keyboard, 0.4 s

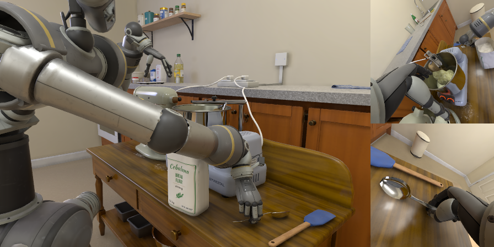R 189 396 645, 4 100 8, 16 7 -99, 0, tips 13 40 102, 20 45 104, 5 45 103, -8 34 51, -18 33 46. L -115 -10 1041, 0 100 0, -99 0 12, 81, tips 13 10 103, 18 -89 104, 3 -90 105, -11 -90 102, -24 -88 86. Camera 408, 0 18 98, 100 1 0

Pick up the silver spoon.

R> r12 thumb 0 1 0 middle 0 -1 -1 ring 0 0 -1 little 0 1 -2
